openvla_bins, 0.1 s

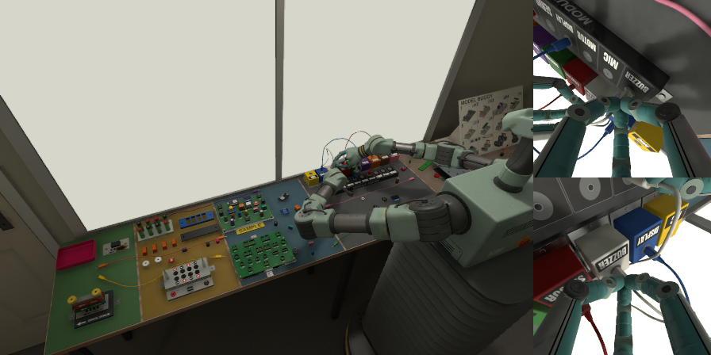R 347 -67 1581, -64 33 69, -65 -71 -27, 2, tips 0 -6 144, 7 7 146, -7 7 147. L 320 24 1513, 18 6 98, -15 99 -3, 0, tips 0 6 145, 6 -6 147, -8 -6 147. Base. Camera 1099, -2 -74 -67

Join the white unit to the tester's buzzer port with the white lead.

127 127 128 128 128 128 11 128 122 129 134 132 129 122 132 129 128 127 127 128 128 128 10 128 134 129 134 124 130 122 124 130 128 128 128
